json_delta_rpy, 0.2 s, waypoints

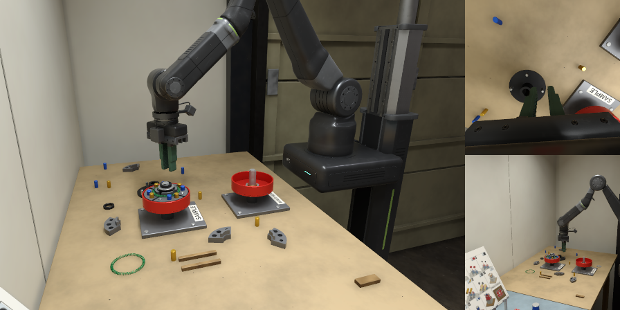R 590 15 83, 0 1 -100, -59 81 1, 18. Base. Camera 691 882 395, -30 -90 -31, -95 31 1

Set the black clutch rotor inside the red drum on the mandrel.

{"arm": {"position": {"x": 32.7, "y": -15.8, "z": -9.3}, "rotation": {"roll": -0.5, "pitch": -0.1, "yaw": 2.7}}, "base": {"forward": 0.1, "left": -0.1, "turn_left": 0.0}}
